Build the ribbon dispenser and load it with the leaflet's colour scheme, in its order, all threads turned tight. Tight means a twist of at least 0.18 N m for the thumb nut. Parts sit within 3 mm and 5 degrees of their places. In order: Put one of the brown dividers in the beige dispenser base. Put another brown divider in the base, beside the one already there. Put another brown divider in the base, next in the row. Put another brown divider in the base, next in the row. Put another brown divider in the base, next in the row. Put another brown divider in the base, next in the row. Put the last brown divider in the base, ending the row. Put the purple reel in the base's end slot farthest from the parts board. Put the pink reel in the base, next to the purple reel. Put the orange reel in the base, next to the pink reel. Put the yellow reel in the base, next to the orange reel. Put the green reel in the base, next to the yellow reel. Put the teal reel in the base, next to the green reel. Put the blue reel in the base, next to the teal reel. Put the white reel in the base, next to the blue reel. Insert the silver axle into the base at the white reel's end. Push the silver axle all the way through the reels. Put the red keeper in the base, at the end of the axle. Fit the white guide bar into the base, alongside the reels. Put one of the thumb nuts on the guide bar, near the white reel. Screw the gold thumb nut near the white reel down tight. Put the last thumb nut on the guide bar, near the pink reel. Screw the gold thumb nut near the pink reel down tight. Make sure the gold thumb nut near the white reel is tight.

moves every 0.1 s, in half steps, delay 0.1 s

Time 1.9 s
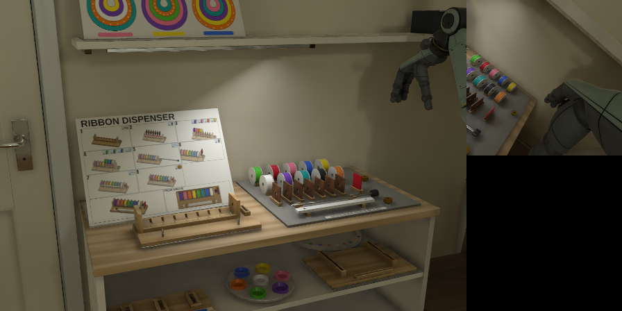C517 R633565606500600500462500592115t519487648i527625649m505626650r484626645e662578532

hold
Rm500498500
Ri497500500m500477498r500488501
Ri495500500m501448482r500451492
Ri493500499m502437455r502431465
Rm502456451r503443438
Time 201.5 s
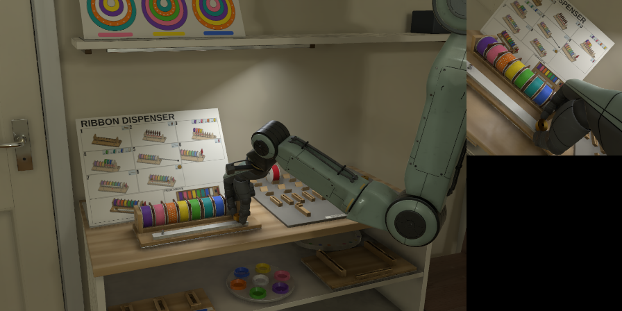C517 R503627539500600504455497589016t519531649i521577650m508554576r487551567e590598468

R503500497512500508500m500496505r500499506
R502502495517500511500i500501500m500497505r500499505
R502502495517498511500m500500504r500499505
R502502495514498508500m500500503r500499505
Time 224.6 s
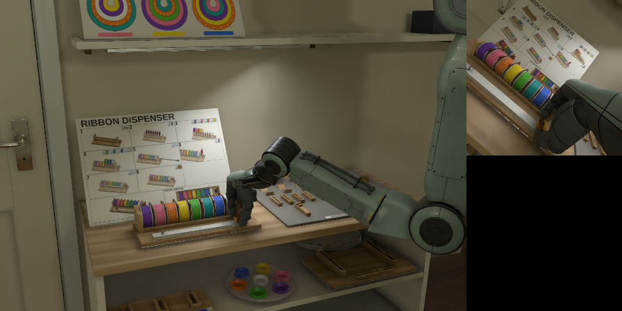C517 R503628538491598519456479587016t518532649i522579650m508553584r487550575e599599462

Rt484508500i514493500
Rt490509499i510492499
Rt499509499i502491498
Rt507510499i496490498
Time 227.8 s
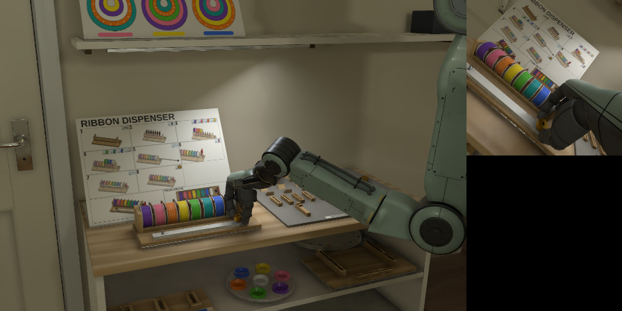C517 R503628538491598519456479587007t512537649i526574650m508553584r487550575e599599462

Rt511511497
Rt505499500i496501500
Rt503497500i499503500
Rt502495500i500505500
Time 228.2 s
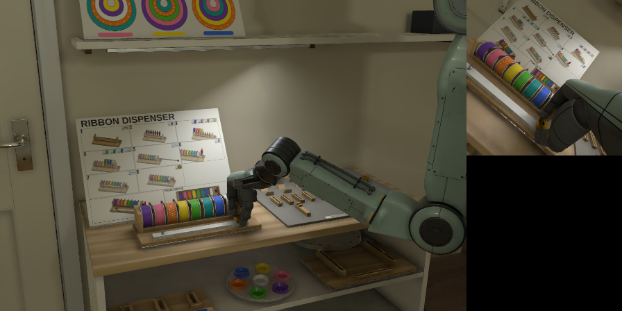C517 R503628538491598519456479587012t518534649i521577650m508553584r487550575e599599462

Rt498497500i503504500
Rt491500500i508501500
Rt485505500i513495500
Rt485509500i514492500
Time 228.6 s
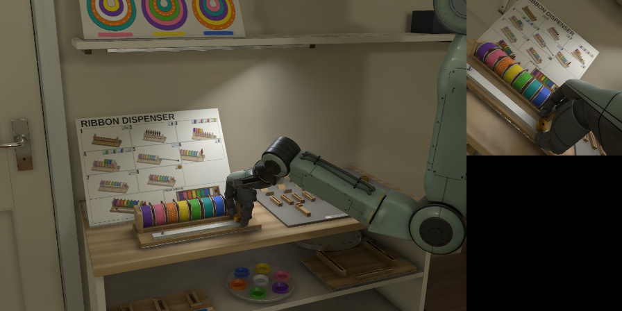C517 R503628538491598519456479587016t513532649i527580650m508553584r487550575e599599462

Rt492509499i509491499
Rt501510499i501491498
Rt508511499i495489497
Rt509511499i493489497
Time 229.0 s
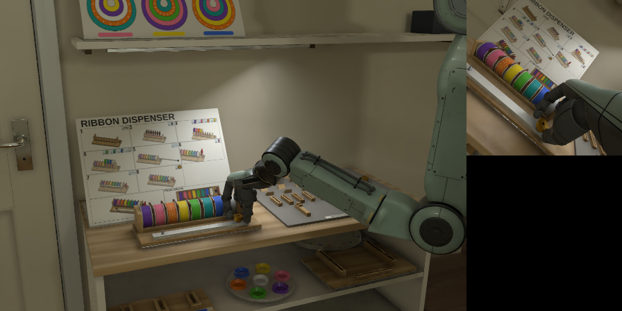C517 R503628538491598519456479587000t503542648i537568649m508553584r487550575e599599462

Rt510507500i495494499
Ri495495498
Rt511506499i495495498
Rt512506498i494495497
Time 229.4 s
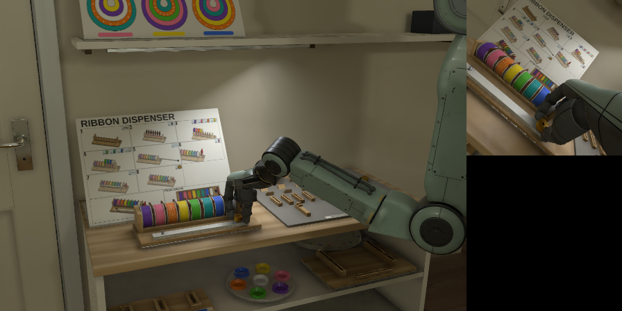C517 R503628538491598519456479587001t505541649i533569650m508553584r487550575e599599462

Rt513507498i494494497
Rt513508498i494493497
Rt512509497i494492497
Rt511510497i495491497
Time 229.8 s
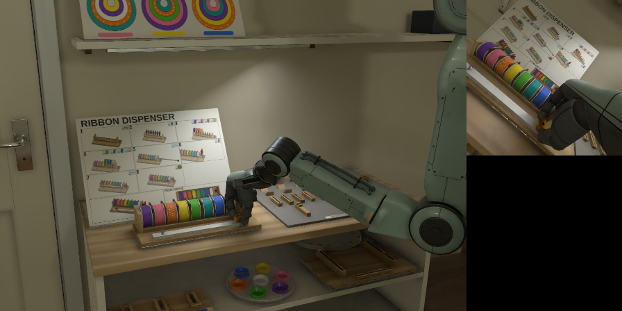C517 R503628538491598519456479587008t512537649i526573650m508553584r487550575e599599462

Rt510511497
R500500500t504498500i498502500
Rt502496500i500505500
Rt500496500
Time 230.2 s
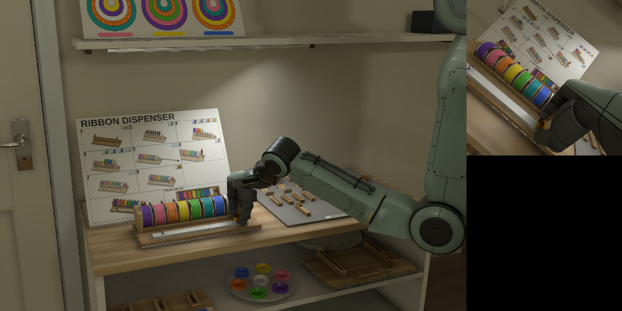C517 R503628538491598519456479587012t519534649i521576650m508553584r487550575e599599462

Rt494498500i506502500
Rt487503500i512498500
Rt484507500i515493500
Rt488509499i511492499
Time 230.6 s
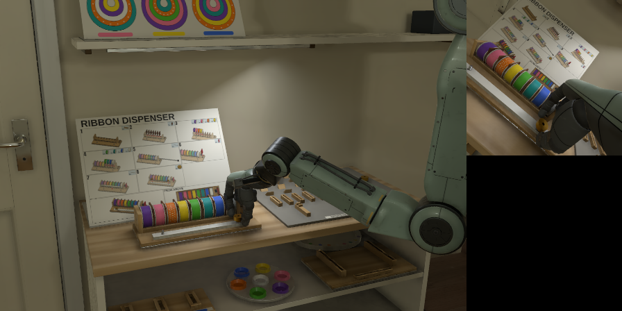C517 R503628538491598519456479587012t506534649i534576650m508553584r487550575e599599462

Rt497509500i503492499
Rt505511499i496490498
Rt510511499i494489497
Rt510507500i495493498
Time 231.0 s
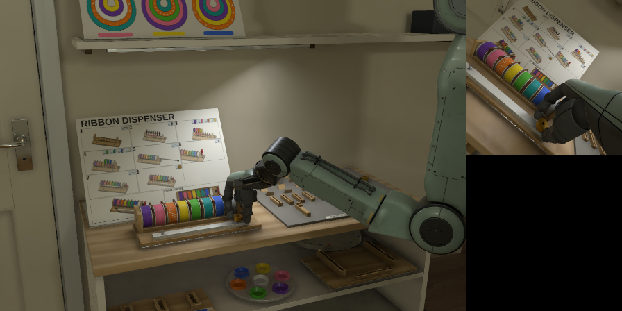C517 R504628538491598519456479587000t503543649i536567649m508553584r487550575e599599462

Rt510506500
Rt511506499i496494497
Rt512506498i495494497
Rt512506498i493494497
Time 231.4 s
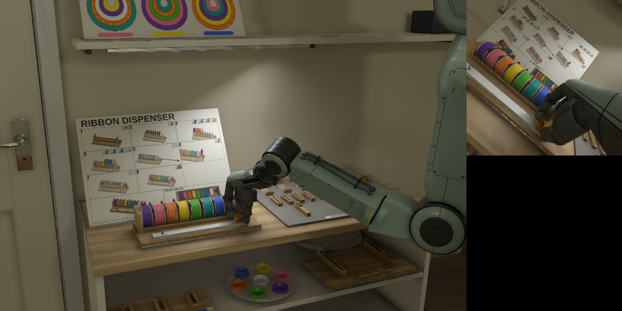C517 R504628538491598519456479587002t507540649i533570650m508553584r487550575e599599462

Rt513507498i493494497
Rt513509498i494493497
Rt512510497i495491497
Rt511511497
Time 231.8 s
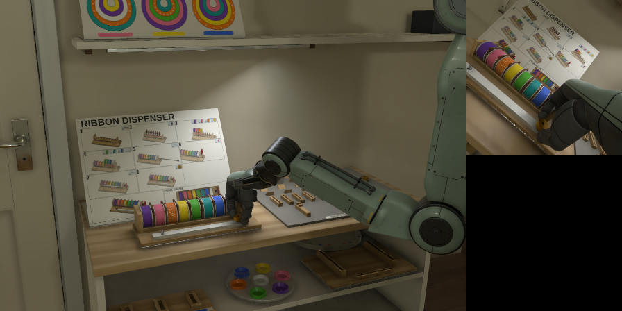C517 R504628538491598519456479587009t514536649i524575650m508553584r487550575e599599462

Rt505499500i497501500
Rt503496500i499504500
Rt501495500i499505500
Rt497497499i504503499
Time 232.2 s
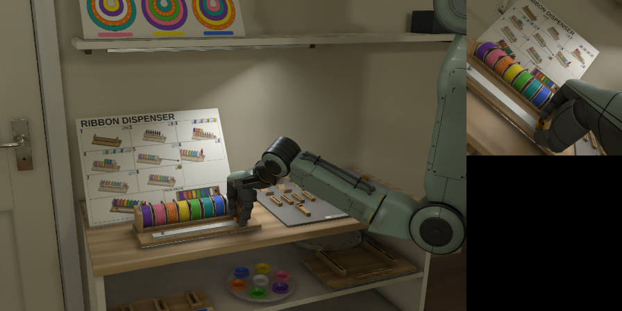C517 R503628538491598519456479587015t519532649i521579650m508553584r487550575e599599462

Rt490501500i510499500
Rt485506500i515495500
Rt485509500i513492500
Rt493509500i506492499
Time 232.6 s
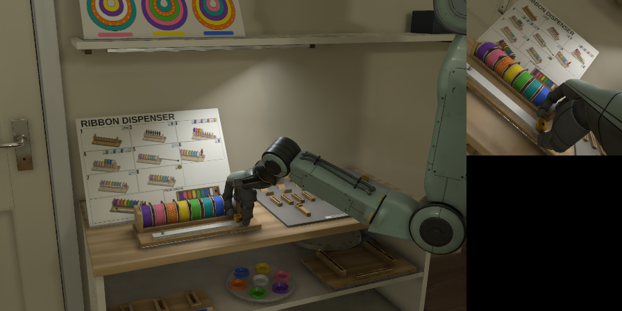C517 R503628538491598519456479587011t506534649i535576650m508553584r487550575e599599462

Rt502510499i499491498
Rt509511499i494489497
Rt510511499i494490498
Rt510506500i495494499
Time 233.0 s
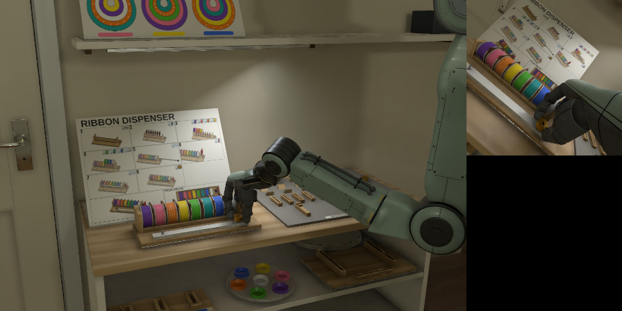C517 R504628538491598519456479587000t504543648i536567649m508553584r487550575e599599462

Rt510506500
Rt511506499i495495497
Rt512507498i494495497
Rt513507497i494494496
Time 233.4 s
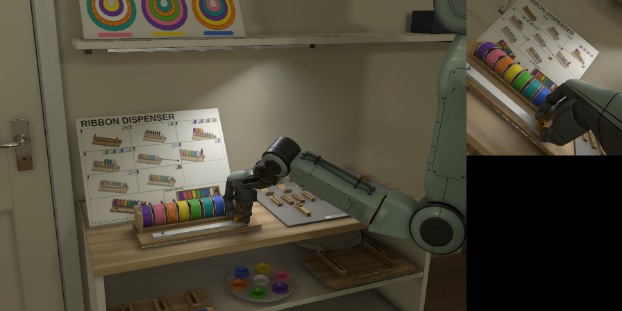C517 R503628538491598519456479587004t507539649i531571650m508553584r487550575e599599462

Rt513508497i494493496
Rt512509497i494492497
Rt511510497i495491497
hold
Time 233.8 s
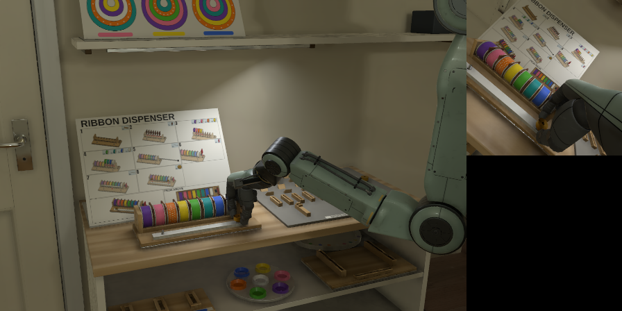C517 R504628538491598519456479587009t516536648i522575650m508553584r487550575e599599462

Rt503497500i498503500
Rt502495500i500505500
Rt500496500i502505500
Rt493499500i508502500
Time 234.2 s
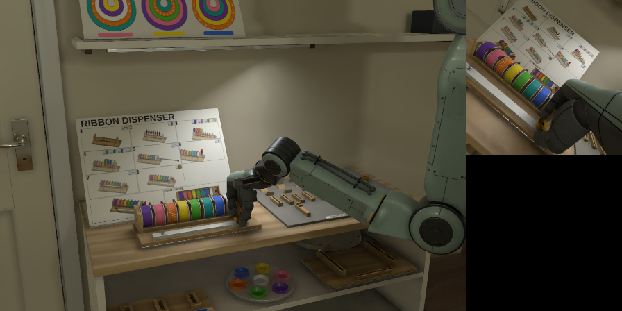C517 R503628538491598519456479587016t519532648i522579650m508553584r487550575e599599462

Rt486504500i513496500
Rt484508500i514492500
Rt489509500i509491500
Rt499509500i502491499
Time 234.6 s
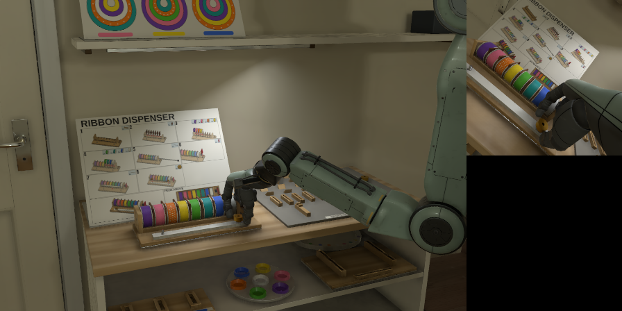C517 R503628538491598519456479587006t502538649i538573650m508553584r487550575e599599462

Rt507511500i496490498
Rt510511499i494489497
Rt510507500i495494498
hold
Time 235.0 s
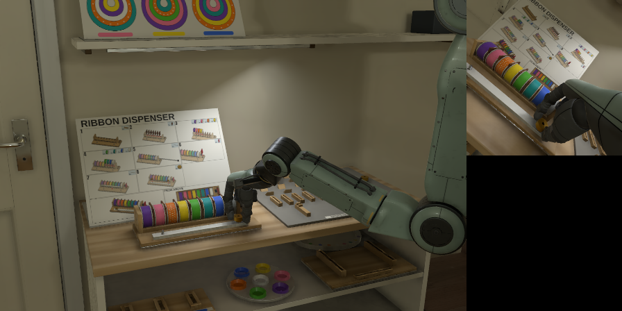C517 R504628538491598519456479587000t504543649i535567650m508553584r487550575e599599462

Rt511506499i495495497
Rt512506498i494495497
Rt513506498i493495497
Rt513507497i493494497
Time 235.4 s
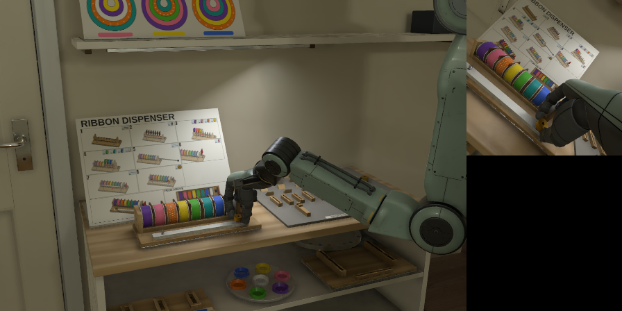C517 R504628538491598519456479587004t508539649i531571650m508553584r487550575e599599462

Rt513509497i494492497
Rt511510497i495491497
Rt510511497
Rt504499500i498502500
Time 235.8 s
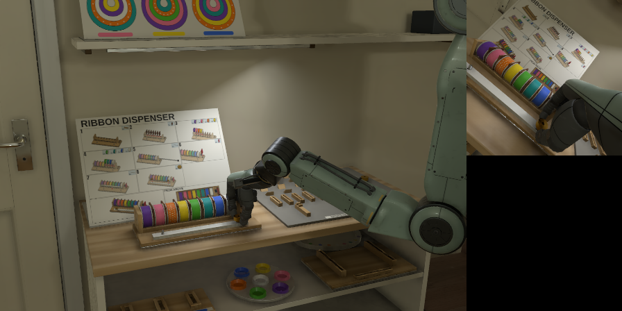C517 R504628538491598519456479587009t516536649i522575650m508553584r487550575e599599462

Rt502496500i499505500
Rt501496500i500505500
Rt496498500i505503500
R500502500t489502500i511498500
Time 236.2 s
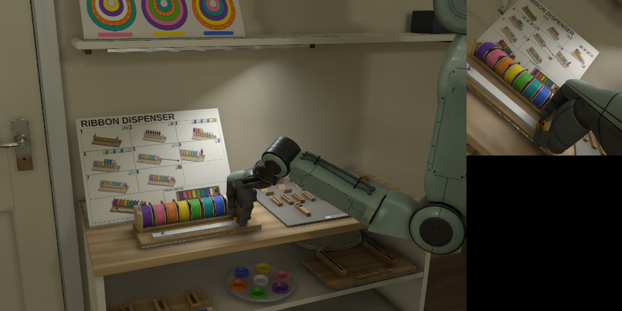C517 R503628538491598519456479587016t519532649i521580650m508553584r487550575e599599462

Rt484506500i514493500
Rt486509500i512491500
Rt494509500i505492499
Rt504510499i498491498
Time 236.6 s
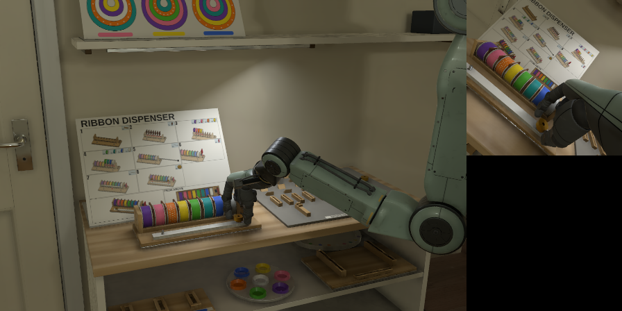C517 R503628538491598519456479587004t501539649i538571650m508553584r487550575e599599462

Rt510512499i494489497
Rt511507500i495492498
Rt510506500
Rt510506499i495495497
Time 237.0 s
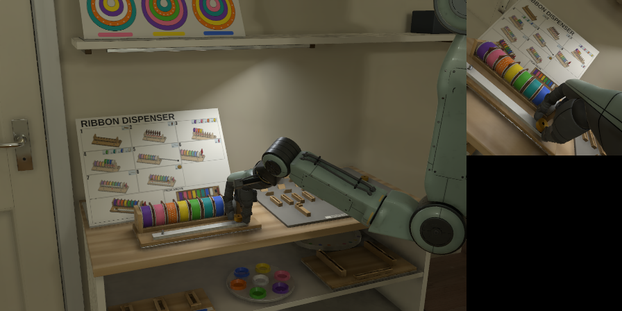C517 R504628538491598519456479587000t504542649i535567650m508553584r487550575e599599462

Rt511506498i494495497
Rt512506498i493495497
Rt513507498i494494497
Rt513508498i494493497
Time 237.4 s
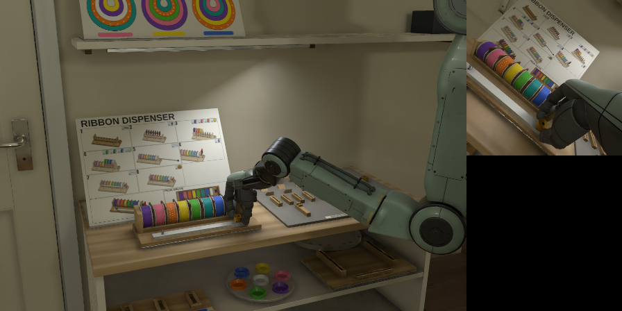C517 R503628538491598519456479587006t510538649i528572650m508553584r487550575e599599462

Rt512510497i495492497
Rt511511497i496491497
Rt505499500i496501500
Rt503497500i498503500
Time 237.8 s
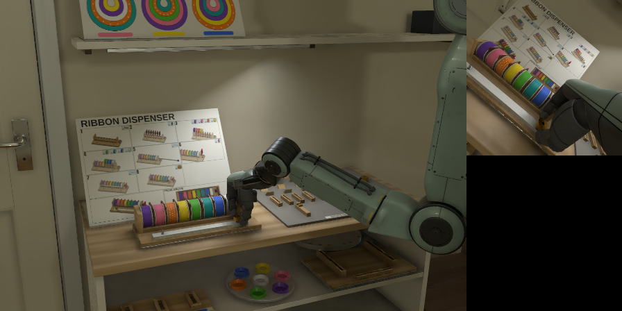C517 R503628538491598519456479587010t517536649i522575650m508553584r487550575e599599462

Rt502495500i500505500
Rt498497500i503504500
Rt492500500i509501500
Rt486505500i514495500
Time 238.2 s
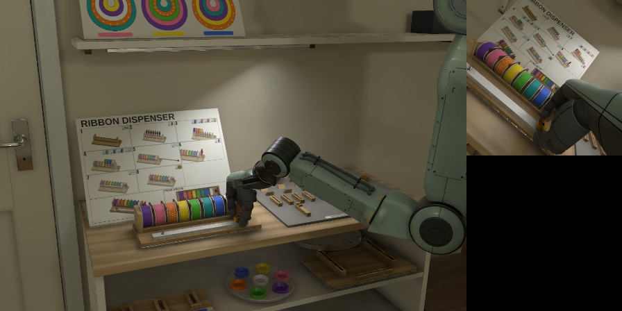C517 R503628538491598519456479587017t517531649i523580650m508553584r487550575e599599462

Rt485509500i514492500
Rt491509499i508491499
Rt500510499i500491498
Rt508511499i495489497
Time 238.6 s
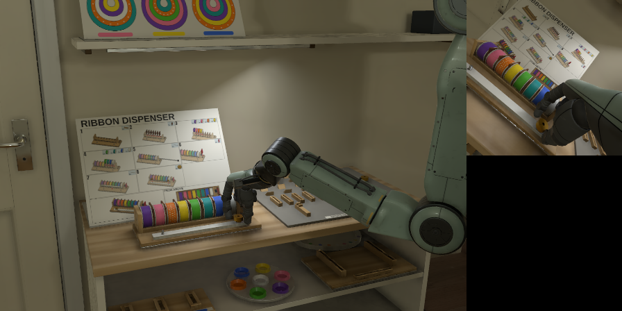C517 R503628538491598519456479587003t501540649i538571650m508553584r487550575e599599462

Rt510511499i494489497
Rt510507500i495494499
Rt510506500i495495498
Rt511506499i495495497
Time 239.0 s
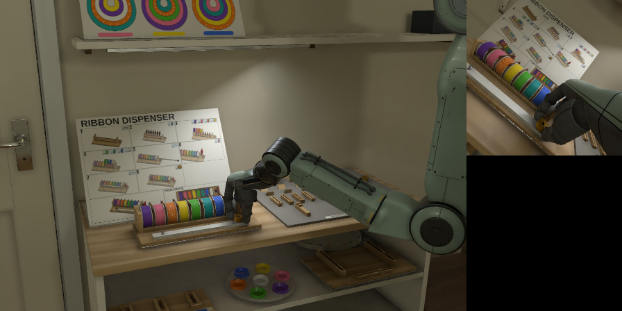C517 R503628538491598519456479587000t504542649i534568650m508553584r487550575e599599462

Rt512506498i495495497
Rt513507498i494494497
Rt513508498i493494497
Rt513509497i494492497
